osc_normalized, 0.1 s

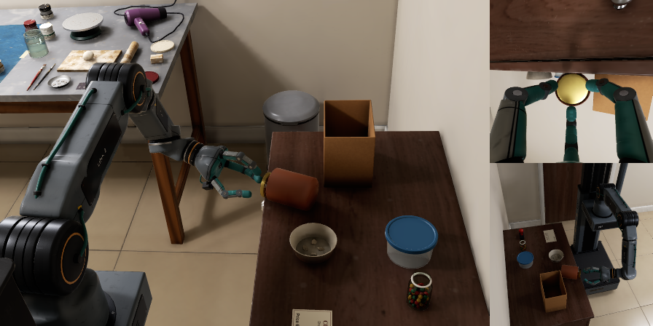R 542 -271 34, -35 -90 -26, 76 -43 48, 51, tips 0 -32 146, 29 17 146, -30 17 147. Camera -515 -436 921, 78 13 -61, 11 -99 -8

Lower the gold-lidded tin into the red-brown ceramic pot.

[-0.004, -0.004, -0.005, 0.000, 0.000, 0.000, 0.57, 0.000, 0.074, -0.013, -0.085, -0.047, -0.025, 0.080, -0.047, -0.025]
